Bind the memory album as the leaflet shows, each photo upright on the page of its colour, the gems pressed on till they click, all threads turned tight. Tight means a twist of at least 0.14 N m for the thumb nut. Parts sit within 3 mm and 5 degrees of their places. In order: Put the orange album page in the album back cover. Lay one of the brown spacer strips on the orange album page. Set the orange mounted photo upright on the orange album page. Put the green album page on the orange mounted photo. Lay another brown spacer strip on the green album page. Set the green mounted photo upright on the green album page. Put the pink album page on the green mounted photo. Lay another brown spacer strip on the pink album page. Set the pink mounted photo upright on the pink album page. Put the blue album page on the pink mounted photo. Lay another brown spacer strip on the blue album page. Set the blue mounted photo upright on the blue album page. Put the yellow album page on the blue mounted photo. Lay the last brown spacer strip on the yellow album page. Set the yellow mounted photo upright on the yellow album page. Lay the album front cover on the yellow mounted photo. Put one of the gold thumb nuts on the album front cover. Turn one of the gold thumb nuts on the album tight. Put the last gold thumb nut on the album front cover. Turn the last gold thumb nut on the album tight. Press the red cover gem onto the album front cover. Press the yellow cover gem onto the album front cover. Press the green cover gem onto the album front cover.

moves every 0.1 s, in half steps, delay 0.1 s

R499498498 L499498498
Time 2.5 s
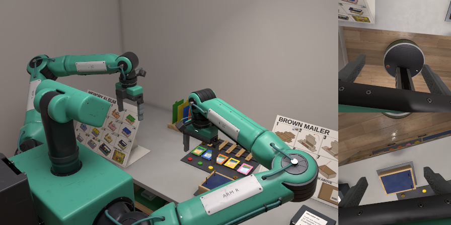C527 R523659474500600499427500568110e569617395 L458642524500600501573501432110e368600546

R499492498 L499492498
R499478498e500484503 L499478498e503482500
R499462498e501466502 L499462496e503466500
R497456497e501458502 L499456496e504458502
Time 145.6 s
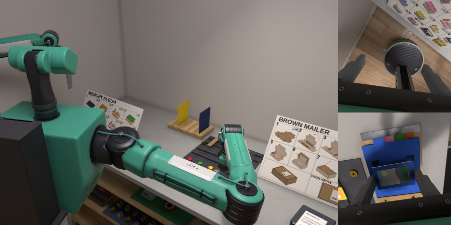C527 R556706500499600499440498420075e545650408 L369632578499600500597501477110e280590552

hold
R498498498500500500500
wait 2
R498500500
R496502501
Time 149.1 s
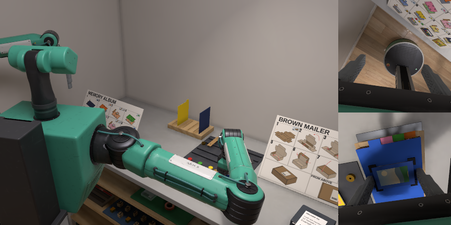C527 R555710500498600499439498421083e546649408 L369632578499600500597501478110e280590552

R488462528499492496460
R480454552501486494460
R473452575501478492465
R470458592500474490500
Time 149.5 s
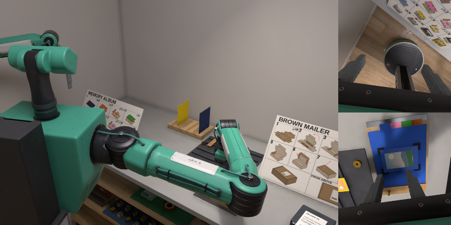C527 R553702508502600499445500416043e549647414 L369632578499600500597501478110e280590552

R469460600502474488500
R470464602502474488500
R469466600502472489500
R470468602502472489500
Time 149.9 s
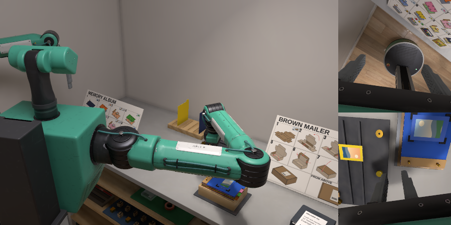C527 R546695530510599501463505407026e557640435 L369632578499600500597501477110e280590552

R470470602504472487500
R470470604504472487500e505458609
R472472604502472488500
R472470606502470488500
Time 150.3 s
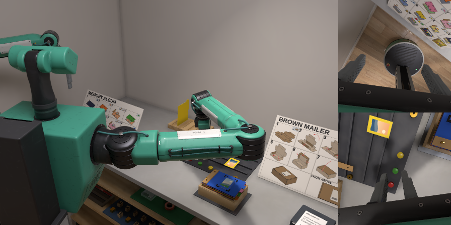C527 R540689552518598506484508402026e560633458 L369632578499600500597501478110e280590552

R470476606502470488500
R472476606504470487500
R472478606504470487500
R472478606504470487500e469474598
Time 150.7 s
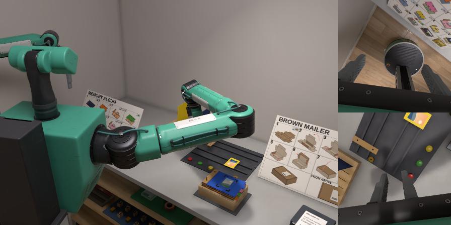C527 R534684575525596512507510401026e557626480 L369632578499600500597501478110e280590552

R472480606504470487500e464474595
R473480608504470487500e460482593
R472484606502468488500e457486588
R473486608504468485500
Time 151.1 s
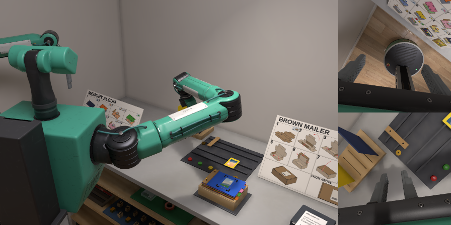C527 R528680599530593519530510405026e549621500 L369632578499600500597501478110e280590552

R473486608504468485500
R473488608504466485500
R473492608504464485500
R473494608504464485500
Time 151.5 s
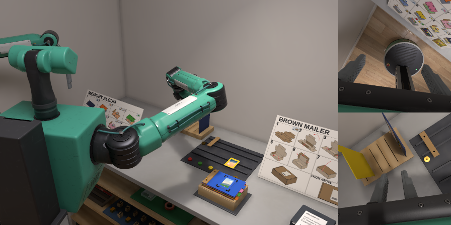C527 R522678622533590529553507416026e538619518 L369632578499600500597501478110e280590552

R474498605504464485500
R475504599504464485500
R480514578504470487500e447516551
R488518553504478489500
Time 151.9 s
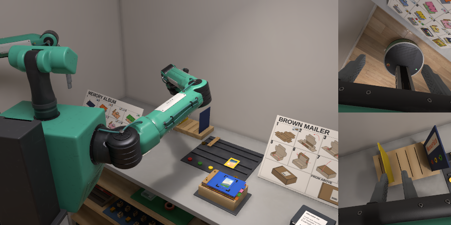C527 R515679645533586539574502433026e525622532 L369632578499600500597501478110e280590552

R498514525
R501510506502496498500
R502506498
hold
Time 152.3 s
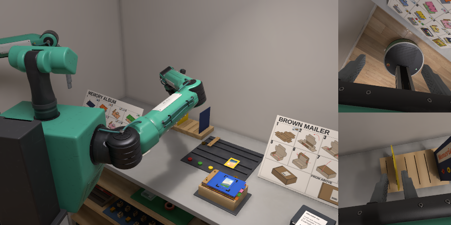C527 R514682650534584543579500439026e520624537 L369632578499600500597501478110e280590552

hold
hold
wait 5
R501498496
hold
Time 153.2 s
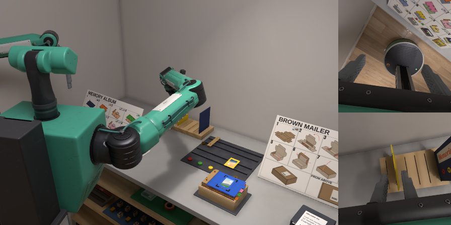C527 R514682650534584543579500439026e520624537 L369632578499600500597501478110e280590552

R501498496
hold
hold
R504506501500500502496
R507516507
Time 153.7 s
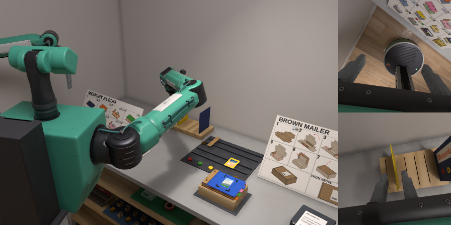C527 R515683650534584543579500439026e521624537 L369632578499600500597501478110e280590552

R512528512500500502500
R515536518502500502500
R515538518
R513534516
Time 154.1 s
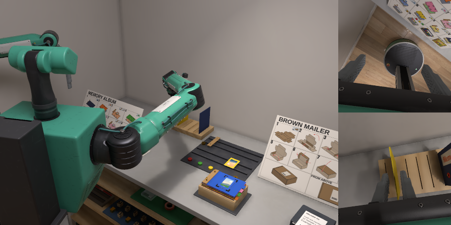C527 R517689653532584543579501439022e519628538 L369632578499600500597501478110e280590552

R510524511
R505514505
hold
R502500498
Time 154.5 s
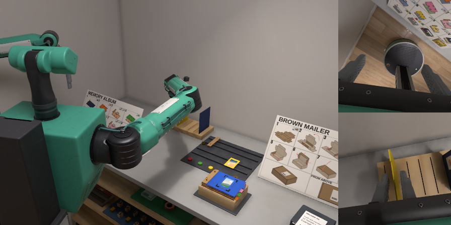C527 R519695656532584543579501439022e517632541 L369632578499600500597501478110e280590552

R502498498500500500478
hold
hold
hold
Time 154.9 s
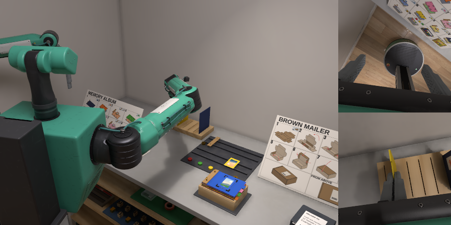C527 R519695656532584543579501439001e516632541 L369632578499600500597501478110e280590552

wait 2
R499488496
R499476496
R502452498500500500500
R501432496
